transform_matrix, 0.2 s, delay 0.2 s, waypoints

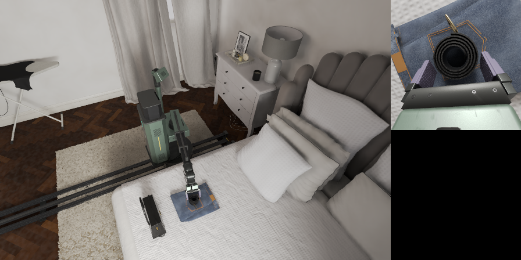R -111 -803 70, -12 -60 -79, -98 20 0, 94. Base. Camera -449 -1575 1756, 29 62 -73, 91 -42 0
matrix: -0.154 -0.980 -0.122 -0.111 -0.774 0.197 -0.602 -0.803 0.614 0.001 -0.789 0.070; gripper: 0.094
base: 0.000 0.000 0.000

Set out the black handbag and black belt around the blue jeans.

matrix: -0.146 -0.981 -0.131 -0.103 -0.715 0.196 -0.671 -0.771 0.683 -0.004 -0.730 0.085
base: -0.001 0.000 0.000
